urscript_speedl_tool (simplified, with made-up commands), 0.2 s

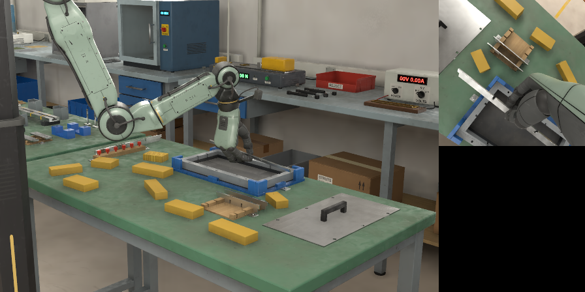R 88 518 1865, 50 70 51, -48 71 -51, 0, tips 19 47 148, 30 65 150, 9 63 149, -13 52 67. Base. Camera 624, 0 26 97, 100 0 0

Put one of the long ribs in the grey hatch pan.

speedl(in_tool([-0.009, -0.034, 0.034, -0.08, -0.56, -0.60]), a=5)
rq_move(255)
set_thumb([0.000, 0.000, 0.000])
set_index([0.000, 0.000, 0.000])
set_middle([0.000, 0.000, 0.000])
set_ring([0.000, 0.000, 0.000])
set_base([0.000, 0.000, 0.00])
